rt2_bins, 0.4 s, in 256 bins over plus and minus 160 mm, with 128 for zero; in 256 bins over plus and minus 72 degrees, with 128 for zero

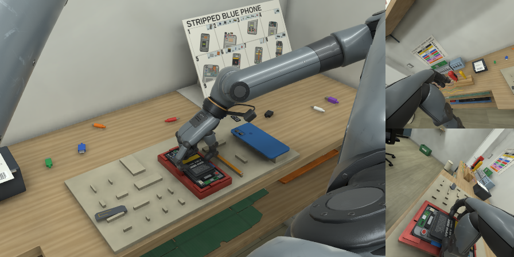R 459 -302 43, 0 -1 -100, 61 80 -1, 32, tips 17 13 110, 27 79 110, 6 45 64, -14 42 56. L 517 194 447, 0 0 -100, -100 0 0, 96, tips 17 13 122, 29 -106 123, 6 -107 125, -18 -107 121. Base. Camera 125 413 662, 36 -76 -55, -90 -43 1

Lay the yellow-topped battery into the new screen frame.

0 128 128 123 128 128 128 210 128 128 128 128 128 128 128 128 128 128 128 128 128 128 128 128 128 128 0 128 128 128 128 128 128 128 128 128 128 128 128 128 128 128
